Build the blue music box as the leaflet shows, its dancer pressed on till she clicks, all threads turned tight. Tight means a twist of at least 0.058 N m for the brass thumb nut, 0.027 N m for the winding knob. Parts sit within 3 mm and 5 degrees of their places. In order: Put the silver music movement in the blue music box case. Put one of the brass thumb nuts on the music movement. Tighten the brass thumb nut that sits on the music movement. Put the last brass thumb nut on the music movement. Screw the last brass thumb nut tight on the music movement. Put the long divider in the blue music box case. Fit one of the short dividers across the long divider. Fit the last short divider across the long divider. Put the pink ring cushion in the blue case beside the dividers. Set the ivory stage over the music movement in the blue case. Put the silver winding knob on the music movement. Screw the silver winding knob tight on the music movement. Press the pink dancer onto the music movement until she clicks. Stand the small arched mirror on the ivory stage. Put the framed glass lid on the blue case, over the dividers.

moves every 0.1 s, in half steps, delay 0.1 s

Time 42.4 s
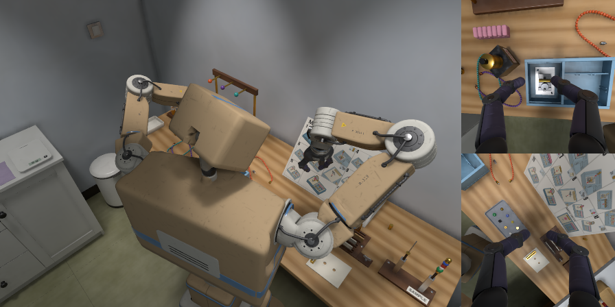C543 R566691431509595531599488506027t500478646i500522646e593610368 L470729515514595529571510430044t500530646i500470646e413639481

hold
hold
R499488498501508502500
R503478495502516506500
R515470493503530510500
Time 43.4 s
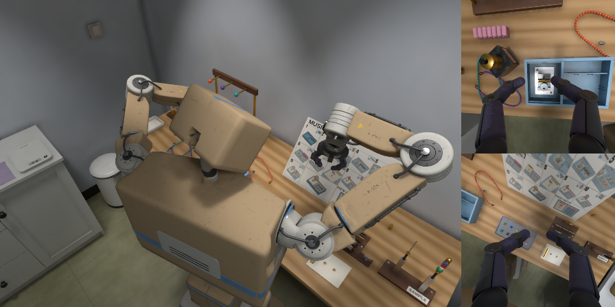C543 R577685427508595531590506457027t500478646i500522646e598612360 L470728514514595529571511430044t500530646i500470646e413639481

R542514485505564522500e521522479
R538514486505564522500e523524480
R535516486505564522500e521524485
R534516487505564522500e518524484
R534516487505564522500e517524486
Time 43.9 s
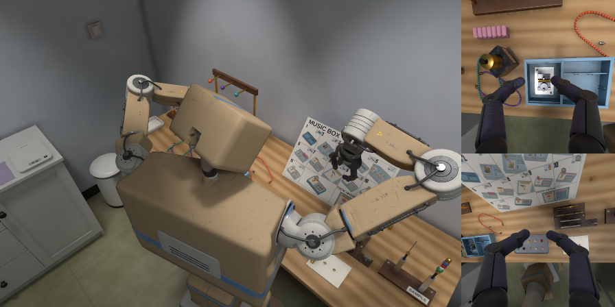C543 R588690424507595531547525415027t500478646i500522646e604618353 L470728514514595529571511430044t500530646i500470646e413639481

R532516488505562522500e515524487
R532516488504564523500
R531518490504564523500
R528518489504564520500
R528516489504564520500
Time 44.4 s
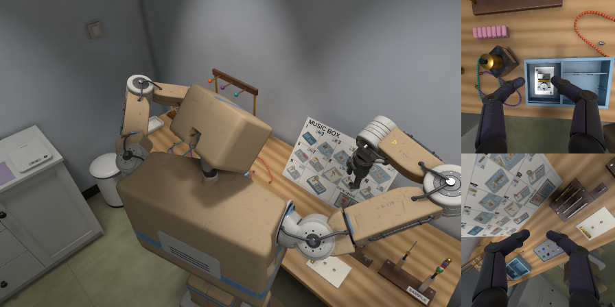C543 R597695421505595532486532406027t500478646i500522646e609625348 L470728514514595529571511430044t500530646i500470646e413639481

R528516489504564523500
R526516491504564523500
R526518491504564523500e506514489
R526518491504564523500
R525516489504564523500
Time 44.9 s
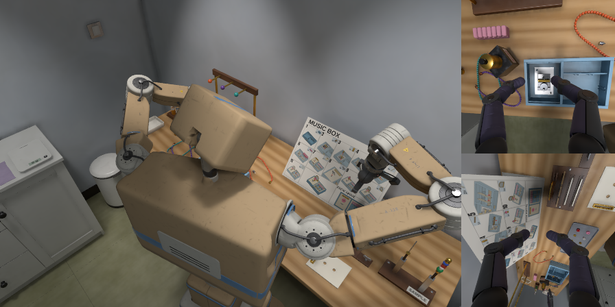C543 R605701419504595532430525433027t500478646i500522646e611631345 L470728514514595529571511430044t500530646i500470646e413639481

R525516489503564521500
R523516490503562521500
R525518492504564523500
R525518492504564523500
R525518492501564523500
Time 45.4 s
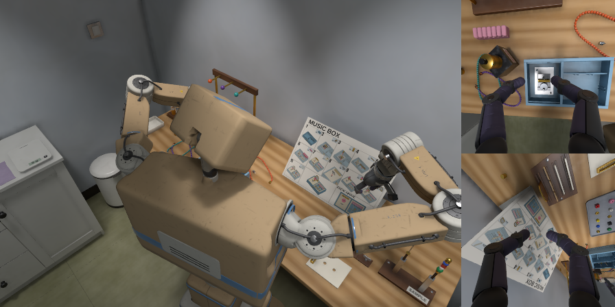C543 R612706417503594533401508486027t500478646i500522646e614637341 L470728514514595529571511430044t500530646i500470646e413639481

R523518490501564523500
R523518490501564523500e503510495
R523518490503564521500
R525518492504566523500
R523518493502564524500
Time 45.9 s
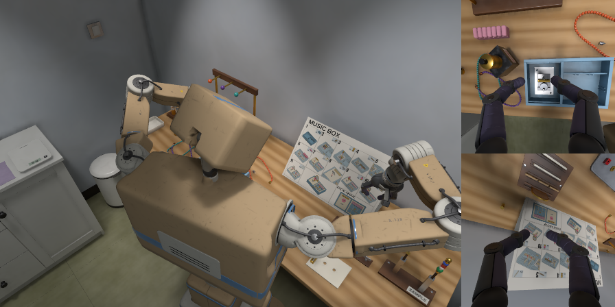C543 R619712415502594533411487544027t500478646i500522646e615641339 L470728514514595529571511430044t500530646i500470646e413639481

R525520492501564523500
R523520490501562523500
R522520492501564523500
R523520493501564523500
R525520492501562523500e501506504
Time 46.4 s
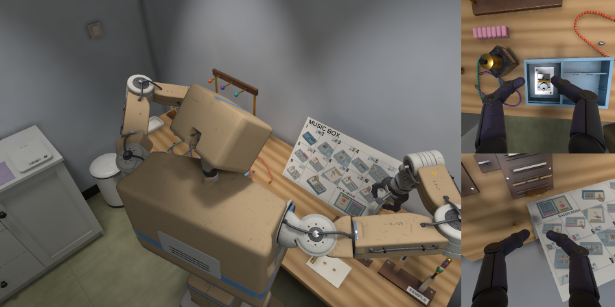C543 R626718413500594533456471585027t500478646i500522646e616646338 L470728514514595529571511430044t500530646i500470646e413639481

R525522492501564523500
R525522492501564523500
R525524492501564523500
R525524492501564523500
R525524492501562523500
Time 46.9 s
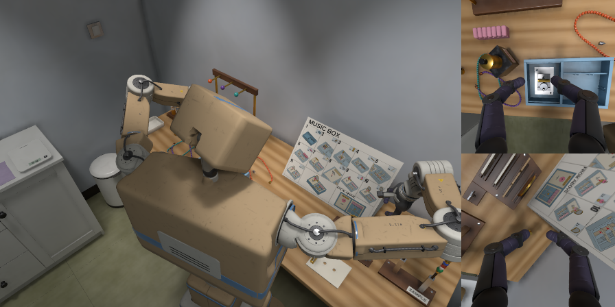C543 R634725411499594534518467593027t500478646i500522646e616649337 L470728514514595529571511430044t500530646i500470646e413639481

R525526492501562523500
R526528493500564524500
R526530493500564524500
R529534494498564523500e503512521
R529536494498562523500e504512523
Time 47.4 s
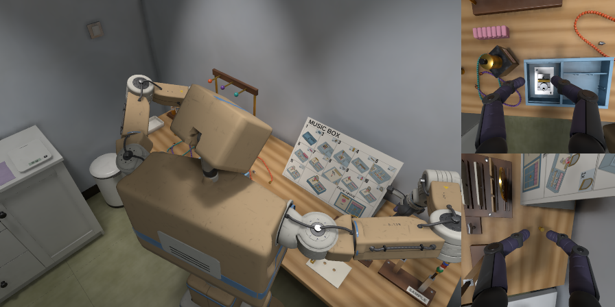C543 R641734410498594534573478565027t500478646i500522646e617653339 L470728514514595529571511430044t500530646i500470646e413639481

R527538495500562521500e500516524
R526540496500560521500
R521538500500550518500
R514534501500538513500
R507524502499526508500
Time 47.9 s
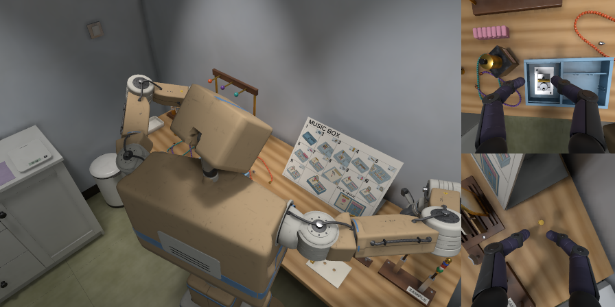C543 R649745409497594534598496519027t500478646i500522646e617658345 L470728514514595529571511430044t500530646i500470646e413639481

R501514502500516506500
R497504503501508502500
R497500500500504500500
hold
hold
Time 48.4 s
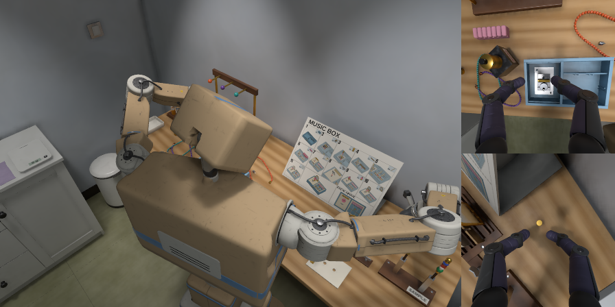C543 R650749410497594534600500508027t500478646i500522646e617661347 L470728514514595529571511430044t500530646i500470646e413639481

R497496500
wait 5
R496494498
hold
hold
R497496500
hold
hold
R497502503
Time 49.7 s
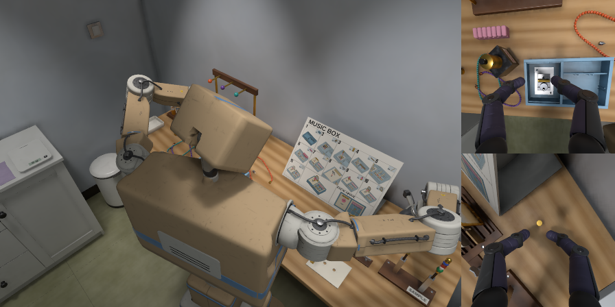C543 R650748410497594534600500508027t500478646i500522646e617661348 L470728514514595529571511430044t500530646i500470646e413639481

R498510507
R499522514
R497532518502500499500
R496534517
R498528513
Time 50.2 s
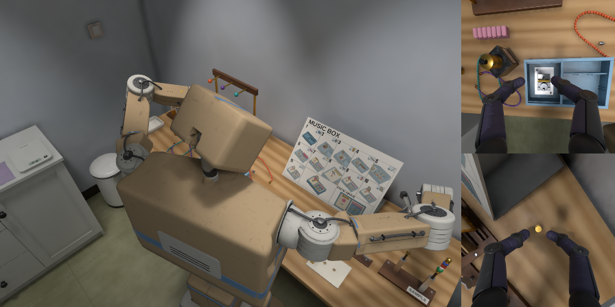C543 R650755414497594534600500508027t500478646i500522646e616664352 L470728514514595529571511430044t500530646i500470646e413639481

R498520507
R497510503
R496502501500500500500
hold
hold
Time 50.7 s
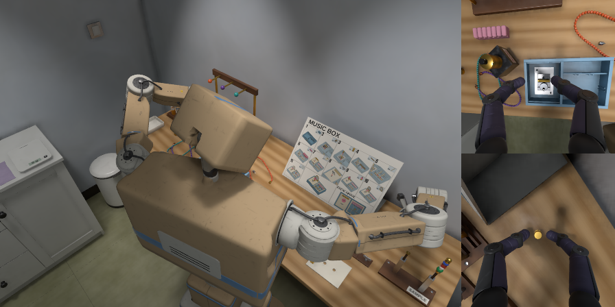C543 R650759415497594534600500508027t500478646i500522646e616667355 L470728514514595529571511430044t500530646i500470646e413639481

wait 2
Rt500505500i500496500
hold
Rt500506500i500495500
Rt500505500i500496500
R496498498t500505500i500496500
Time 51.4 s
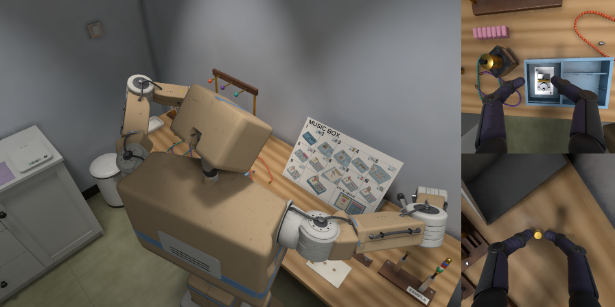C543 R650759415497594534600500508017t500484646i500517646e616667356 L470728514514595529571511430044t500530646i500470646e413639481

Rt500505500i500495500
Rt500506500i500495500
Rt500503499i500496499
Rt500507496i500489495
Rt500512494i500482492
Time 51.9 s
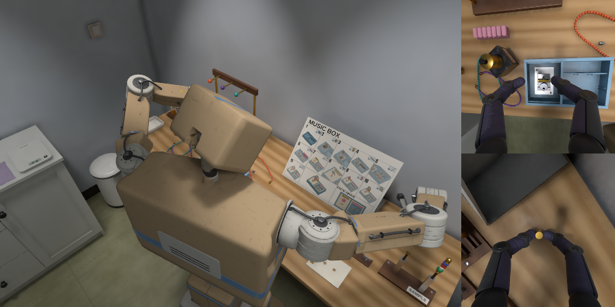C543 R650759415497594534600500508010t500488647i500515647e616667355 L470728514514595529571511430044t500530646i500470646e413639481

R497490500t500513494i500481491
R497476500t500513494
R495456494499492498500
R487438485495480494500
R479422479491464489500
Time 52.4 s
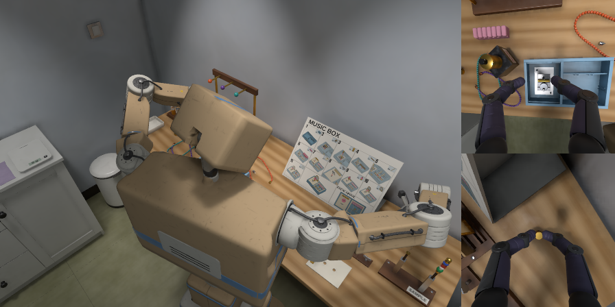C543 R650753415497594534599499512008t500489646i500513646e616665354 L470728514514595529571511430044t500530646i500470646e413639481

R468410475490450488500e501436486
R458408473487440488500e498438491
R450420472484438487500e496450495
R441434474485436489500e495456497
R434450475485434492500e496468498
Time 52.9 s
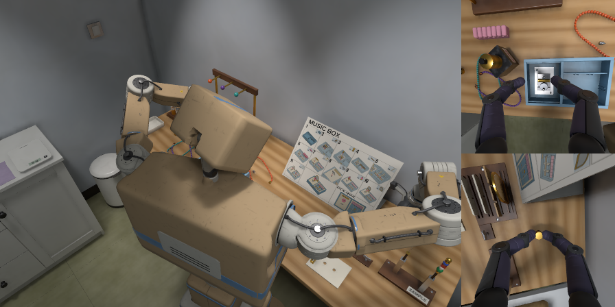C543 R640732408495597522581491558008t500489646i500513646e616650348 L470728514514595529571511430044t500530646i500470646e413639481

R424464476486432493500e495474504
R419480480486434496500
R416496482486436499500
R415508486487436500500
R413520488489436502500
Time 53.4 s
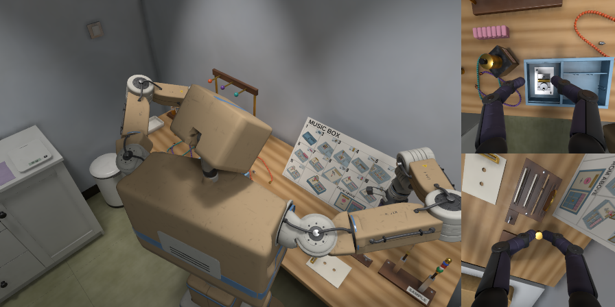C543 R620727402492599506533497594008t500489646i500513646e615644347 L470728514514595529571511430044t500530646i500470646e413639481

R411530492490438503500
R416538498491444505500
R430538505492456507500e493506556
R448532510495468507500e490504553
R472520513498482504500
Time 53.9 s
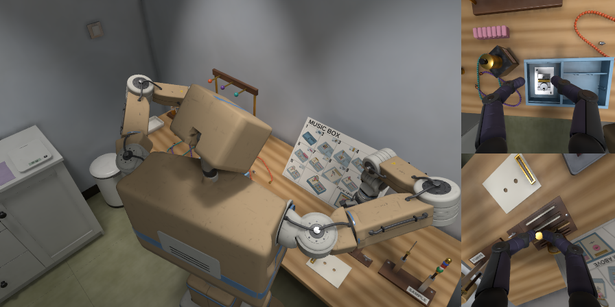C543 R599737402489599492483506598008t500489646i500513646e614645357 L470728514514595529571511430044t500530646i500470646e413639481

R486510512500492503500
hold
hold
hold
R499498498
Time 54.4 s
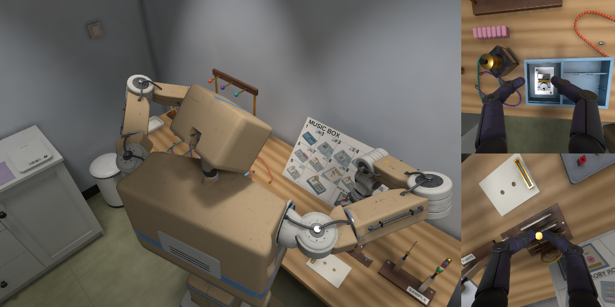C543 R597739404488599491478506597008t500489646i500513646e614646362 L470728514514595529571511430044t500530646i500470646e413639481

hold
B501504501
B503511502
B506519504
B508526506
B510534508
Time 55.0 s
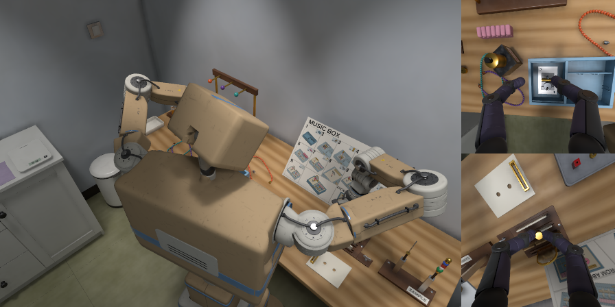C543 R594739407488599491477506597008t500489646i500513646e610646366 L466728517514595529571511431044t500530646i500470646e409639484

B512541509
B515547510
B516552512
B517559513
B518562514
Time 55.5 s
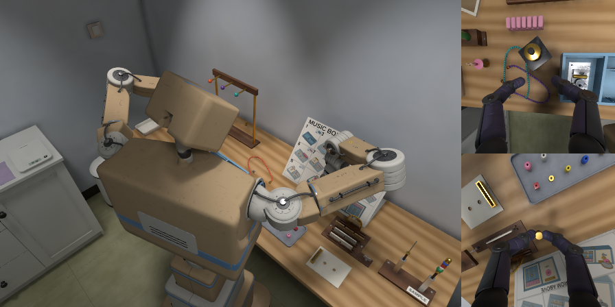C543 R575739428488599491474506596008t500489646i500513646e594646388 L444728533513595530574511434044t500530646i500470646e388639498

B519564515
B520568516
B521569515
B520568515
B520567515
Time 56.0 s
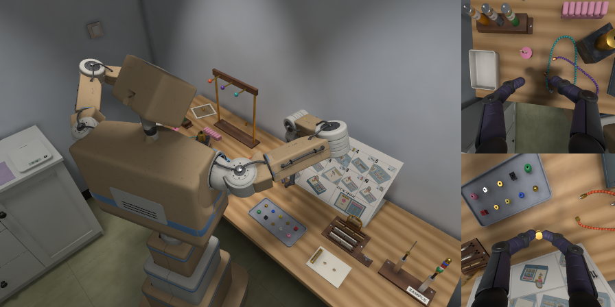C543 R545739459489599490468506595008t500489646i500513646e566646420 L409728557511595530577511438044t500530646i500470646e355639518

B520567515
B519563514
B518561514
B516556513
B515551511
